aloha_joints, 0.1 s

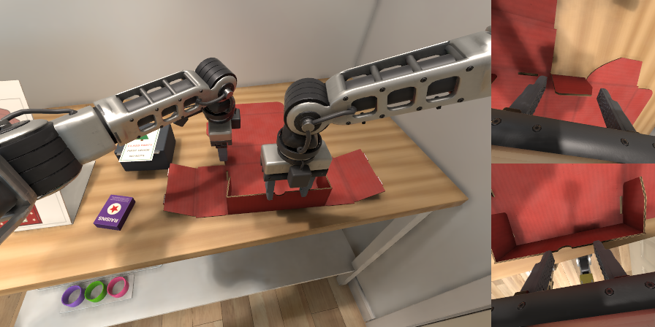R joints 99 32 -116 112 -91 68 -104, 383 -109 82, 1 0 -100, 4 -100 0, 60. L joints 69 8 -77 65 -124 83 -34, 560 23 60, 24 1 -97, 97 2 24, 77. Torso joints 464. Base. Head -4 49. Camera 115 -6 484, 66 -5 -75, -7 -100 0
[1.212, 0.142, -1.339, 1.136, -2.169, 1.443, -0.587, 0.70, 1.727, 0.562, -2.023, 1.958, -1.596, 1.179, -1.810, 0.55, 0.464, 0.000, 0.000, 0.000, -0.071, 0.856]

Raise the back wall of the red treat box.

[1.180, 0.145, -1.356, 1.141, -2.189, 1.411, -0.563, 0.70, 1.700, 0.549, -2.037, 1.932, -1.608, 1.162, -1.820, 0.55, 0.463, 0.000, 0.000, 0.000, -0.070, 0.854]
